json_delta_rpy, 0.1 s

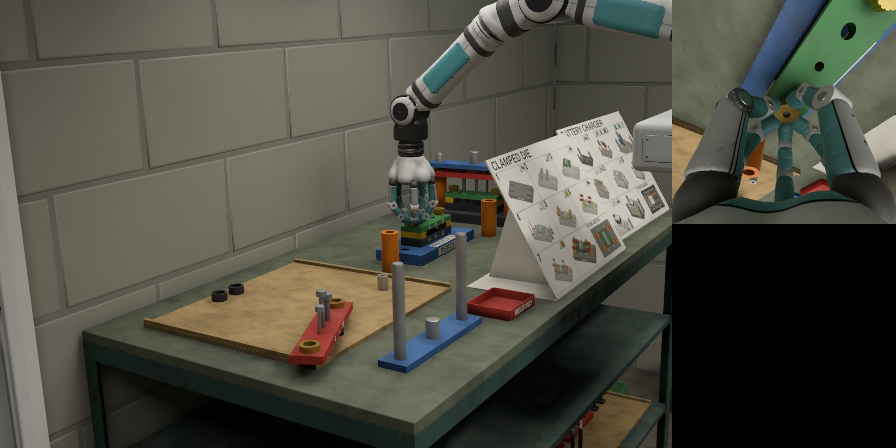R 739 -49 89, 0 -1 -100, -95 30 -1, 15, tips 0 -19 145, 21 -11 145, 7 14 143, -5 10 142, -12 -3 142. Base. Camera -249 1588 544, 58 -78 -23, -81 -59 -4

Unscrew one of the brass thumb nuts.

{"arm": {"grip": 0.22, "thumb": {"thumb_x": 1.0, "thumb_y": -0.3, "thumb_z": -0.7}, "index": {"index_x": 0.3, "index_y": 0.9, "index_z": -0.5}, "ring": {"ring_x": 0.1, "ring_y": -0.2, "ring_z": 0.9}, "little": {"little_x": 0.1, "little_y": -1.2, "little_z": 0.5}}}
